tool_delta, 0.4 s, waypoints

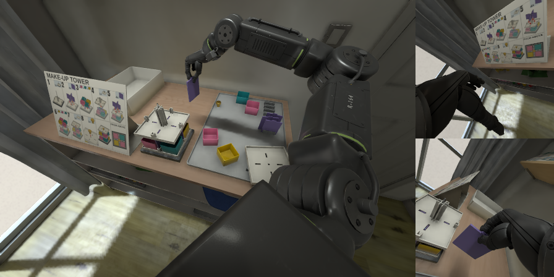R -56 253 516, -15 99 4, -86 -15 49, 0, tips 13 36 104, 20 45 105, 5 45 106, -8 36 47, -18 35 43. L -485 279 115, 0 100 0, 61 0 -79, 81, tips 13 10 103, 18 -89 104, 3 -90 105, -11 -90 102, -24 -88 86. Base. Head -38 49. Camera 527, 0 76 66, 100 0 0

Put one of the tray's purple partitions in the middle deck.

R590587488501506466500t508542469i494477486m498477484r500500500l500500500 L499500500 B500500500 E500500
